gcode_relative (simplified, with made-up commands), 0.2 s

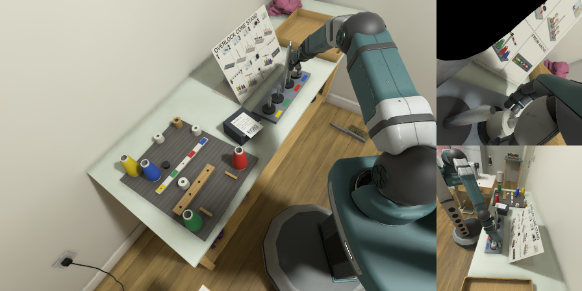R 54 -730 849, -22 -6 -97, 28 -96 0, 51, tips 15 14 124, 21 80 125, 4 80 125. Base. Camera 380 178 1636, 7 -55 -83, -99 4 -11

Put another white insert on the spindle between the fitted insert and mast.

G91 G1 X0.0 Y-0.2 Z15.3 A0.0 B0.0 C0.0 S51.2
